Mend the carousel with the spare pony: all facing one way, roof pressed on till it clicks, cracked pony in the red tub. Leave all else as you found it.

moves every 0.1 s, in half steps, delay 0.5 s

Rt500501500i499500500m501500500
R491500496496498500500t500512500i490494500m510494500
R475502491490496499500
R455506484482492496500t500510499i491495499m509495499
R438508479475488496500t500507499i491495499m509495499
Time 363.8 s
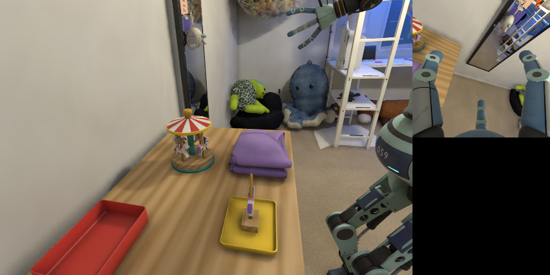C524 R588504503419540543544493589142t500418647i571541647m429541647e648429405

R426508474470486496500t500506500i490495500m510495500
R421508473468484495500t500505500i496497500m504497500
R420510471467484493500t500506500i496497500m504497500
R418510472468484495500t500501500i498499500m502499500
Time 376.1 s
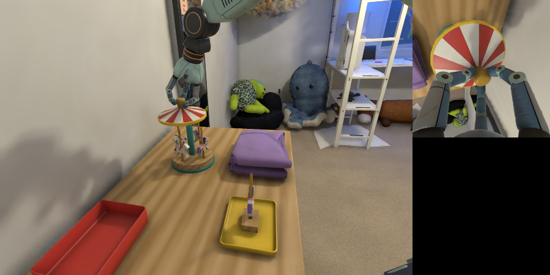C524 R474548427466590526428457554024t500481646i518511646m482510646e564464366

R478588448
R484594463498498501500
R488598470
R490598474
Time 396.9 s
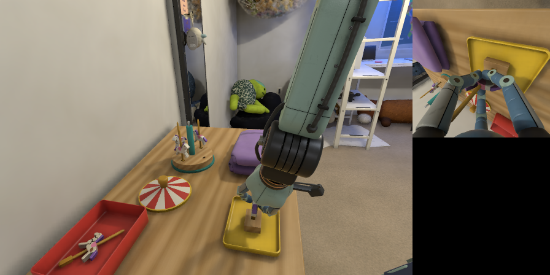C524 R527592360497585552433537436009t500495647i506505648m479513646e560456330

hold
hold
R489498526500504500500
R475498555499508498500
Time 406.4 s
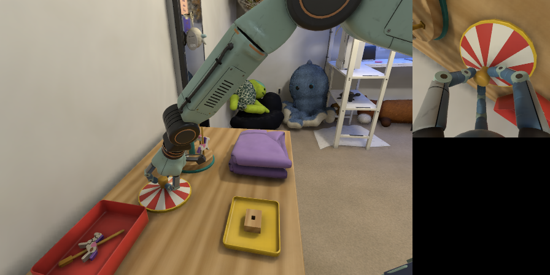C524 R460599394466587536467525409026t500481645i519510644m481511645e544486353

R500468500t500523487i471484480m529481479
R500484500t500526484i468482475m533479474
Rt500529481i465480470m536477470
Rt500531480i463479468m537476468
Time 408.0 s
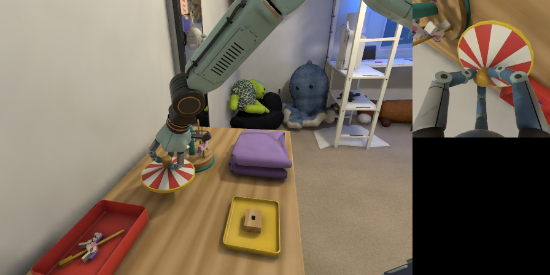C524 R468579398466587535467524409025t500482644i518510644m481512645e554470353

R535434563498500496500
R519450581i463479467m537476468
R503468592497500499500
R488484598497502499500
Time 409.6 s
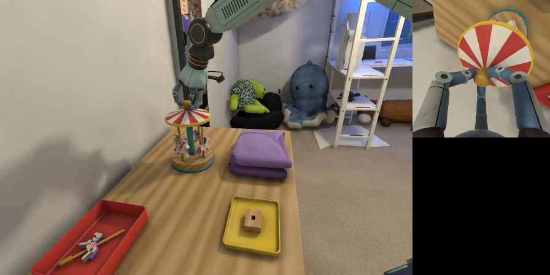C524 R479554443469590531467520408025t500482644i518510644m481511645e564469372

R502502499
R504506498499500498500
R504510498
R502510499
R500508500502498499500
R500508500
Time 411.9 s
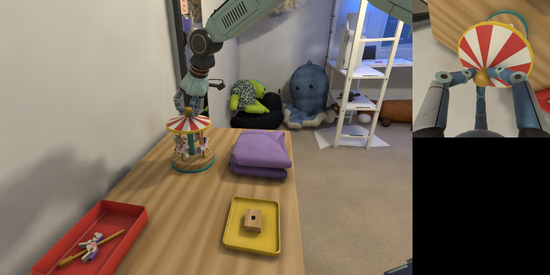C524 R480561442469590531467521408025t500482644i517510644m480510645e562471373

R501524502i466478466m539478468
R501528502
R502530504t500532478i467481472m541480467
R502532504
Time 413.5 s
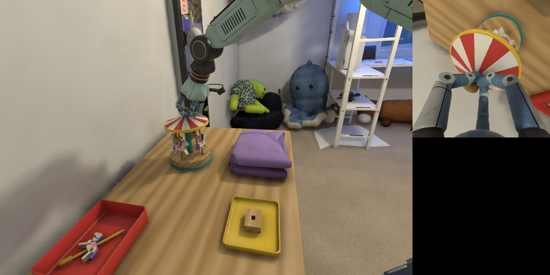C524 R480564443469590531468520407000t500494638i491496625m500505636e562472374

R500498500500500500500t500478508i537524525m468509516
Rt500465507i542526522m459514513
Rt500465502i551531518m465514506
Rt500476500i538522508m479508502
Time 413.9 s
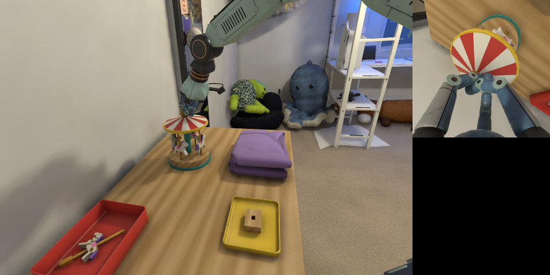C524 R480564443469590531468520408009t500502638i483488622m514505631e562472374

Rt500491499i516509501m489503500
Rt500499500i505503500
Rt500502500m498500500
Rt500501500
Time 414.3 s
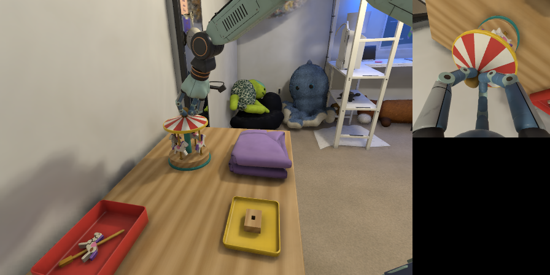C524 R480563442469590531467520408037t500470647i519511646m478516646e562472374

hold
Ri500500501
hold
Rt500498500i501500500m499501500
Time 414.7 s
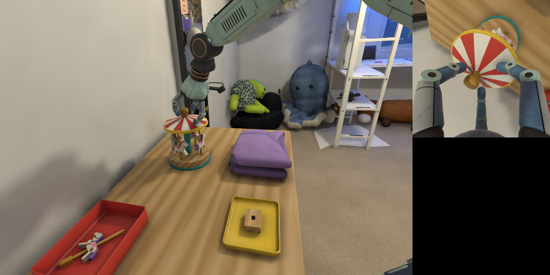C524 R480563442469590531468520408061t500462647i534520646m467519646e562472374

R504490495t500486500i513507500m488507500
R510472490t500485500i516509500m487507500
R518448483i511507500
R523430476i503502500
R526418472t500499500
R529416470i499499500
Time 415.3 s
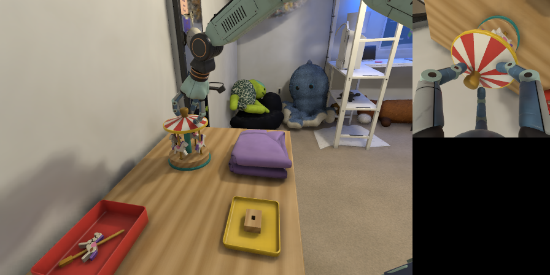C524 R480563442470590530468520408068t500458647i536521647m465521647e562471373

R528420473
R527424474
R521440479
R515458485
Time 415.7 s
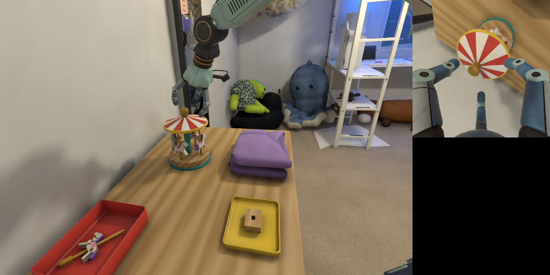C524 R485548437469590531467521408091t500447646i547527647m454526647e568460368

R508478493
hold
R500498500
hold
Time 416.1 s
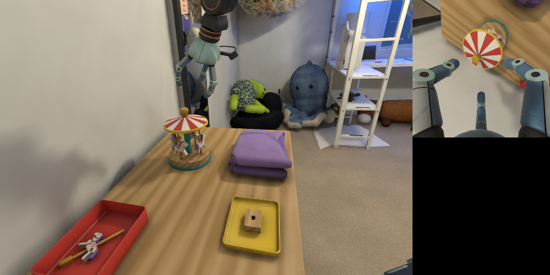C524 R490533432469590531467521408090t500447646i546527647m454526647e576451362

hold
hold
hold
hold
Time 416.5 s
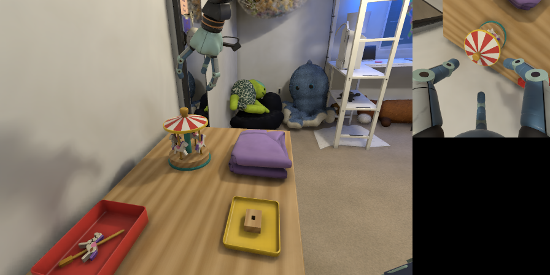C524 R492530431469590531467520408090t500447646i546527647m454526647e577449360

hold
hold
hold
hold
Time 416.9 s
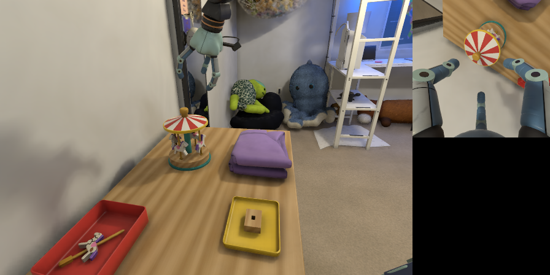C524 R492530431469590531468520408090t500447646i546527647m454526647e577449360

hold
hold
hold
hold
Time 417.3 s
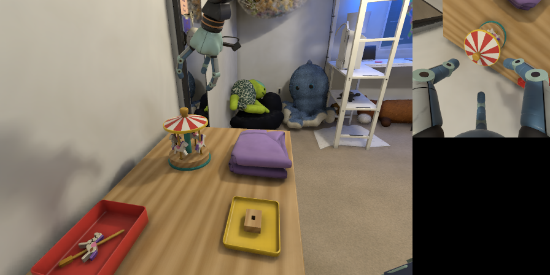C524 R492530431469590531468520408090t500447646i546527647m454526647e577449360

done
